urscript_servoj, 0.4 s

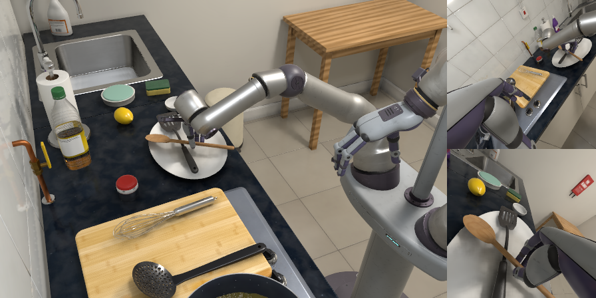R joints -1 49 60 -51 96 127, 577 -423 949, -1 0 -100, -45 -89 0, 6, tips 17 40 137, 24 63 138, 5 62 138, -12 59 134. L joints -46 -1 96 -30 66 26, 381 119 1219, 0 0 -100, -93 37 0, 106, tips 17 12 136, 28 -115 137, 5 -116 138, -18 -116 134. Camera 943 616 1810, -32 -71 -63, -91 42 -1
servoj([-0.0188, 0.8530, 1.0400, -0.8885, 1.6710, 2.2160]) # right
rq_move(240) # right
set_thumb([0.017, 0.040, 0.137]) # right
set_index([0.024, 0.063, 0.138]) # right
set_middle([0.005, 0.062, 0.138]) # right
set_ring([-0.012, 0.059, 0.134]) # right
servoj([-0.8052, -0.0193, 1.6710, -0.5154, 1.1516, 0.4560]) # left
rq_move(0) # left
set_thumb([0.017, 0.012, 0.136]) # left
set_index([0.028, -0.115, 0.137]) # left
set_middle([0.005, -0.116, 0.138]) # left
set_ring([-0.018, -0.116, 0.134]) # left

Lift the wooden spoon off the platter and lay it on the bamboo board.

servoj([-0.0759, 0.7886, 0.9942, -0.8915, 1.7675, 2.1403]) # right
rq_move(255) # right
set_thumb([0.018, 0.061, 0.129]) # right
set_index([0.023, 0.051, 0.133]) # right
set_middle([0.005, 0.056, 0.135]) # right
set_ring([-0.013, 0.057, 0.133]) # right
